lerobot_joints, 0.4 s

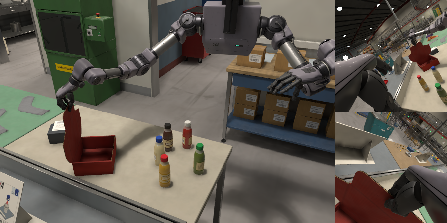R joints 38 42 57 7 -74 46, 530 -726 326, 1 0 -100, 40 -92 0, 0, tips 15 39 124, 21 51 126, 5 51 124, -11 49 122, -28 47 109. L joints 38 32 107 92 -93 -26, 533 226 503, 8 -44 -89, -34 83 -44, 96, tips 15 12 123, 26 -105 124, 5 -106 125, -16 -106 122, -40 -102 103. Torso joints 720. Base. Camera 1575 4 966, -85 -19 -49, -22 98 -1
{"right_j1.pos": 37.9, "right_j2.pos": 42.2, "right_j3.pos": 56.7, "right_j4.pos": 6.8, "right_j5.pos": -74.1, "right_j6.pos": 45.7, "right_grip.pos": 0, "right_thumb_x.pos": 15.1, "right_thumb_y.pos": 38.9, "right_thumb_z.pos": 124.1, "right_index_x.pos": 20.7, "right_index_y.pos": 51.0, "right_index_z.pos": 125.8, "right_middle_x.pos": 5.0, "right_middle_y.pos": 50.6, "right_middle_z.pos": 124.0, "right_ring_x.pos": -10.9, "right_ring_y.pos": 48.6, "right_ring_z.pos": 121.5, "right_little_x.pos": -28.1, "right_little_y.pos": 47.3, "right_little_z.pos": 108.9, "left_j1.pos": 37.6, "left_j2.pos": 32.5, "left_j3.pos": 107.5, "left_j4.pos": 92.0, "left_j5.pos": -92.8, "left_j6.pos": -26.3, "left_grip.pos": 100, "left_thumb_x.pos": 15.0, "left_thumb_y.pos": 12.0, "left_thumb_z.pos": 123.1, "left_index_x.pos": 25.9, "left_index_y.pos": -105.5, "left_index_z.pos": 124.4, "left_middle_x.pos": 5.0, "left_middle_y.pos": -106.2, "left_middle_z.pos": 125.3, "left_ring_x.pos": -16.1, "left_ring_y.pos": -106.4, "left_ring_z.pos": 121.7, "left_little_x.pos": -39.7, "left_little_y.pos": -102.0, "left_little_z.pos": 103.2, "t1.pos": 719.6, "forward.pos": 0.0, "left.pos": 0.0, "turn_left.pos": 0.0}

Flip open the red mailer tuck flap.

{"right_j1.pos": 38.4, "right_j2.pos": 42.0, "right_j3.pos": 55.9, "right_j4.pos": 5.1, "right_j5.pos": -75.1, "right_j6.pos": 47.6, "right_grip.pos": 0, "right_thumb_x.pos": 20.0, "right_thumb_y.pos": 72.2, "right_thumb_z.pos": 106.8, "right_index_x.pos": 18.7, "right_index_y.pos": 28.1, "right_index_z.pos": 114.8, "right_middle_x.pos": 5.0, "right_middle_y.pos": 45.7, "right_middle_z.pos": 121.7, "right_ring_x.pos": -10.9, "right_ring_y.pos": 43.7, "right_ring_z.pos": 119.1, "right_little_x.pos": -29.0, "right_little_y.pos": 46.7, "right_little_z.pos": 108.5, "left_j1.pos": 37.6, "left_j2.pos": 32.5, "left_j3.pos": 107.5, "left_j4.pos": 92.0, "left_j5.pos": -92.8, "left_j6.pos": -26.3, "left_grip.pos": 100, "left_thumb_x.pos": 15.0, "left_thumb_y.pos": 11.9, "left_thumb_z.pos": 123.1, "left_index_x.pos": 25.9, "left_index_y.pos": -105.4, "left_index_z.pos": 124.4, "left_middle_x.pos": 5.0, "left_middle_y.pos": -106.2, "left_middle_z.pos": 125.3, "left_ring_x.pos": -16.1, "left_ring_y.pos": -106.4, "left_ring_z.pos": 121.7, "left_little_x.pos": -39.7, "left_little_y.pos": -102.0, "left_little_z.pos": 103.2, "t1.pos": 719.6, "forward.pos": 0.0, "left.pos": 0.0, "turn_left.pos": 0.0}
